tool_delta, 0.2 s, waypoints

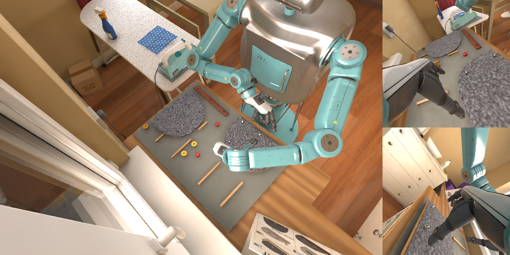R 198 925 488, 8 90 -43, 63 -38 -68, 72, tips 15 -12 123, 15 105 124, 6 44 75. L 39 943 367, 25 96 13, 80 -13 -58, 72, tips 15 12 123, 16 -105 124, 6 -44 75. Base. Camera 1043, -11 88 47, 99 12 0

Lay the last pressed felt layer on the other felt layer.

R450409479529504501499t500500500i500500500m500500501 L520448487479506455499t500500500i500499500m500500501 B500500500
